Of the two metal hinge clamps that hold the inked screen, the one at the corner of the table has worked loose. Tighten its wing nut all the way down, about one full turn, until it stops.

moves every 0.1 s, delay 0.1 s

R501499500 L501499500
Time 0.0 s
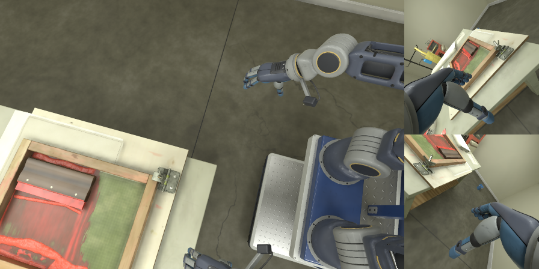C574 R541665328500600500404500527081t513490603i518589604m503590605r489590602e631592282 L502672216500600500596500473081t513510603i518411604m503411605r489410602e600592219

L498500505
L492501513
L486502521500500501500
L481503528500500502500
L478504533501500503500
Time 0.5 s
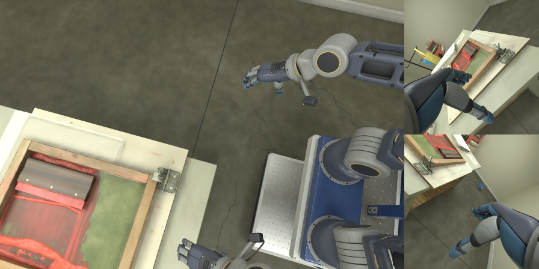C574 R541665328500600500404500527081t513490603i518589604m503590605r489590602e631592282 L498673223499600500596501473081t513510603i518411604m503411605r489410602e596592220

L476504536501500504500
L475505538502500505500
L475505539502500506500
L475506538502500508500
L475507538503500509500
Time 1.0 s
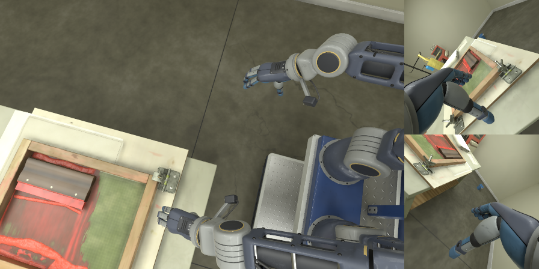C574 R541665328500600500404500527081t513490603i518589604m503590605r489590602e631592282 L483676244491600502596509474081t513510603i518411604m503411605r489410602e584594222

L476509538503500510500
L477509538503500512500
L479510536503500513500
L481511532504500513500
L485510525503500511500
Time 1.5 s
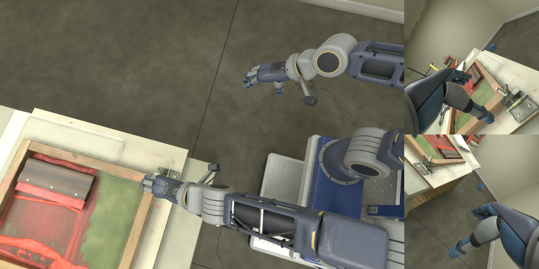C574 R541665328500600500404500527081t513490603i518589604m503590605r489590602e631592282 L469682264471595508592530475081t513510603i518411604m503410605r489410602e571598229

L490507518502500508500
L495504511502500505500
L498501504
hold
hold
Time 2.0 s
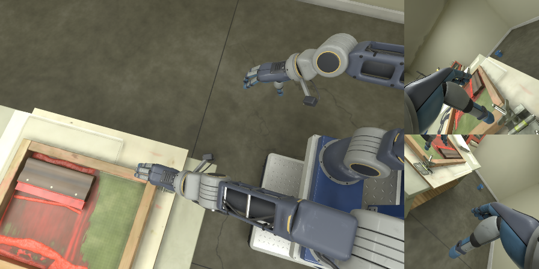C574 R541665328500600500404500527081t513490603i518589604m503590605r489590602e631592282 L465685271461591511588540476081t513510603i518411604m503410605r489410602e564601232

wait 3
L502498499
hold
hold
L500501500
L495508499
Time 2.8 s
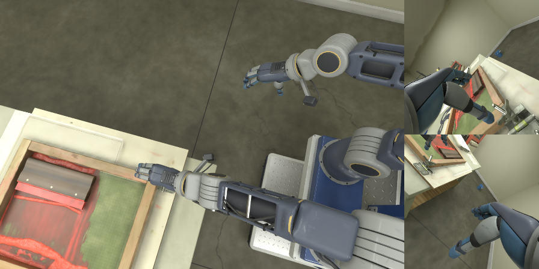C574 R541665328500600500404500527081t513490603i518589604m503590605r489590602e631592282 L465684271461591511588540476081t513510603i518411604m503410605r489410602e564601232

L490518499
L488527499
L489531499
L492529500
L496524499
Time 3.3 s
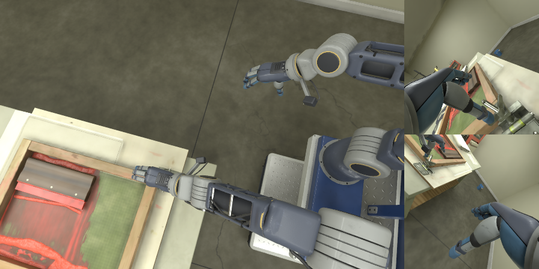C574 R541665328500600500404500527081t513490603i518589604m503590605r489590602e631592282 L459697271461592511588540476081t513510603i518411604m503410605r489410602e554607233

L498516498
L499509497
L498503495
L496500494
L494499494
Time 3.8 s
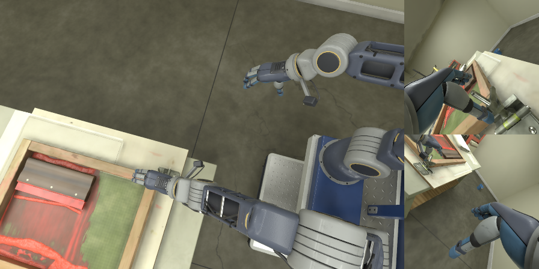C574 R541665328500600500404500527081t513490603i518589604m503590605r489590602e631592282 L458704269461591511588540476081t513510603i518411604m503410605r489410602e548611232

L492499495
L490499497
L489499498
L489499500t497496501
L489499503t497494502
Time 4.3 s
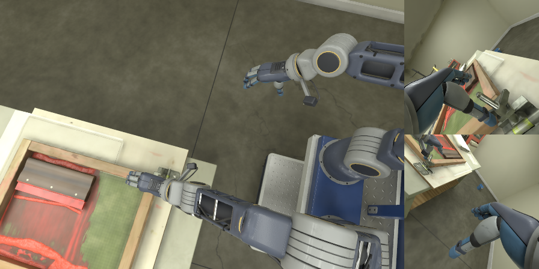C574 R541665328500600500404500527081t513490603i518589604m503590605r489590602e631592282 L453704268462592511588540476081t515515602i518411604m503410605r489410602e545613231

L491499506t497493502
L493499508t498492503
L495498510t500491503
L497498512500500501500
L499498513t503492503
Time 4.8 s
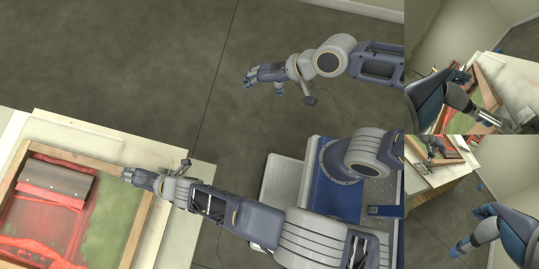C574 R541665328500600500404500527081t513490603i518589604m503590605r489590602e631592282 L448704271461592511588540476081t509512602i518411604m503410605r489410602e543616234

L502499513t504494502
L506499511t505496502
L508499510t506498501
L510499509t507500501
L512499507t507502500
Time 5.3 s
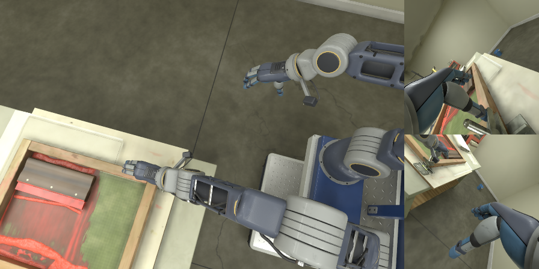C574 R541665328500600500404500527081t513490603i518589604m503590605r489590602e631592282 L450704277461591511588541476081t510505605i518411604m503410605r489410602e544616238

L513499504t506504499
L514499501t505505499
L514499499t504507498
L513500496t503508498
L511500493t501509497
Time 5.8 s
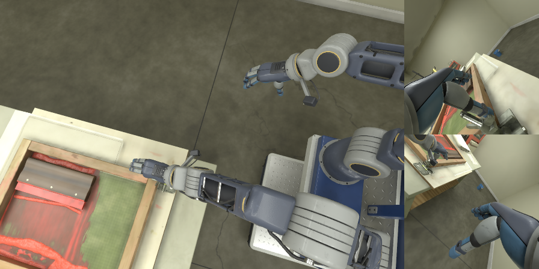C574 R541665328500600500404500527081t513490603i518589604m503590605r489590602e631592282 L456704278461591511588541476081t516505605i518411604m503410605r489410602e547613239

L509499491
L506499490t497507497
L504499488t495506498
L501499487
L499499488t495503499
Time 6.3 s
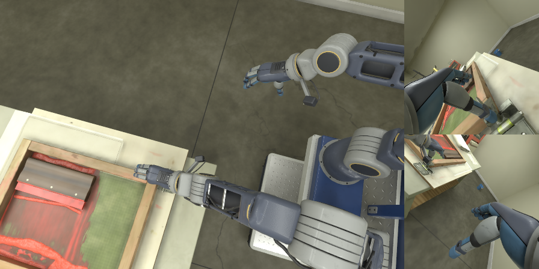C574 R541665328500600500404500527081t513490603i518589604m503590605r489590602e631592282 L459704273461591511588541476081t518512603i518411604m503410605r489410602e548612236

L496499489t493502499
L494499491t493501499
L493499493t498498501
L494499495t500496501
L494499496t499494502
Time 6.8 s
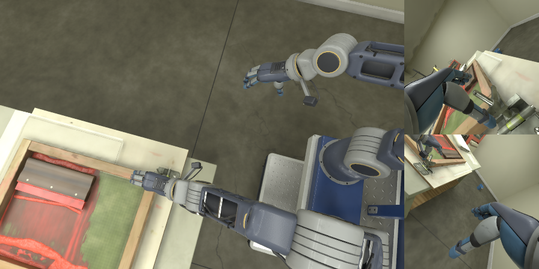C574 R541665328500600500404500527081t513490603i518589604m503590605r489590602e631592282 L456704268461592511588540476081t514517601i518411604m503410605r489410602e547612232

L494499497t497491503
Lt495488504
Lt494486505
Lt492484505
Lt492482505
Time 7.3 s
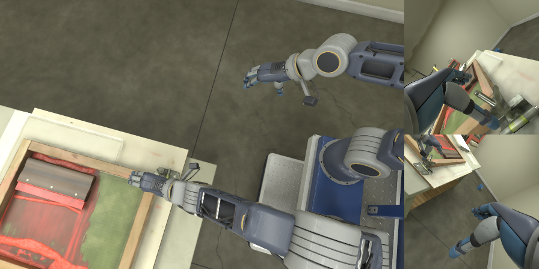C574 R541665328500600500404500527081t513490603i518589604m503590605r489590602e631592282 L455704268462592511589540476081t517519600i518411604m503410605r489410602e546613232

L498498498t491481505
L503498500t490479505
L507497502t490479505
L508494503t491479504
L507489504
L505480502
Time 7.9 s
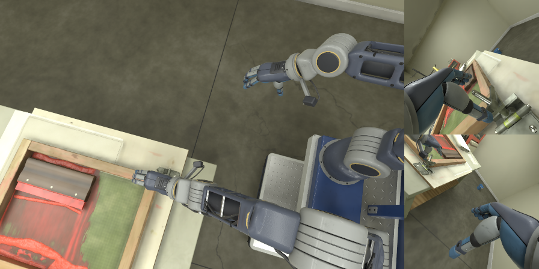C574 R541665328500600500404500527081t513490603i518589604m503590605r489590602e631592282 L458703269462592511589540476081t511507604i518411604m503410605r489410602e548611233

L504471499
L508464497t500501500
L514459497t505512499
L521458495t506513498
L528460493t504510498
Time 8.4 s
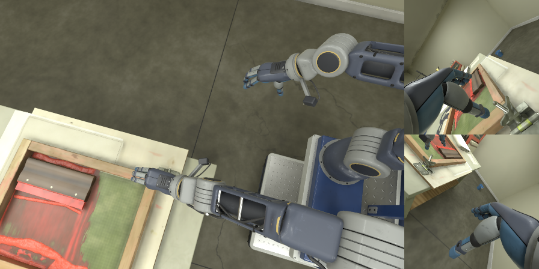C574 R541665328500600500404500527081t513490603i518589604m503590605r489590602e631592282 L463686268461591511588541476080t510503605i518411604m503410605r489410602e560603232

L532464491
L532470490
L527480493
L520488495
L511494496
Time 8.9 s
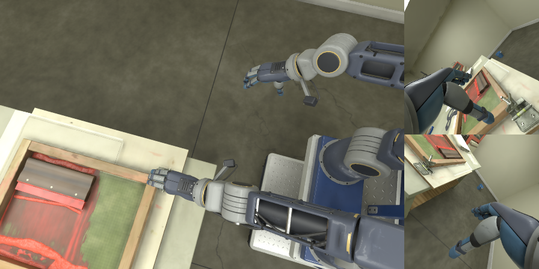C574 R541665328500600500404500527081t513490603i518589604m503590605r489590602e631592282 L478671265461591511588541476081t512510603i518411604m503410605r489410602e581594227

hold
hold
L501499500
hold
hold
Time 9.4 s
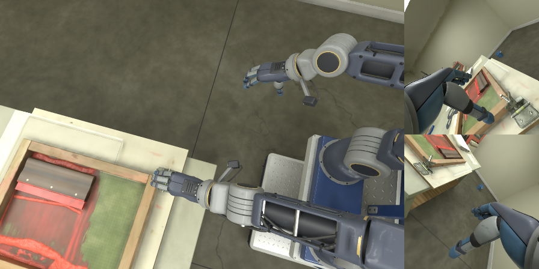C574 R541665328500600500404500527081t513490603i518589604m503590605r489590602e631592282 L480670264461591511588541476081t512510603i518411604m503410605r489410602e584594227

hold
hold
hold
hold
hold
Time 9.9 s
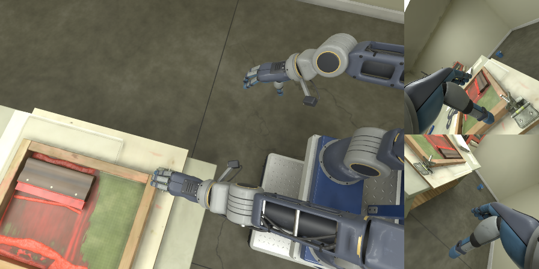C574 R541665328500600500404500527081t513490603i518589604m503590605r489590602e631592282 L480670264461591511588541476081t512510603i518411604m503410605r489410602e584594227

hold
hold
hold
hold
hold
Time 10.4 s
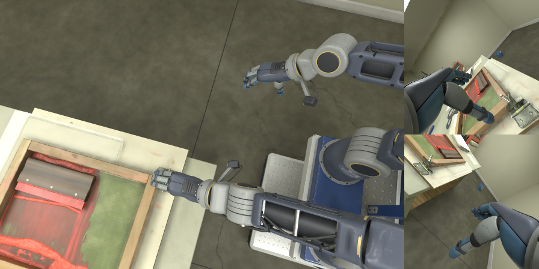C574 R541665328500600500404500527081t513490603i518589604m503590605r489590602e631592282 L480670264461591511588541476081t512510603i518411604m503410605r489410602e584594227

done
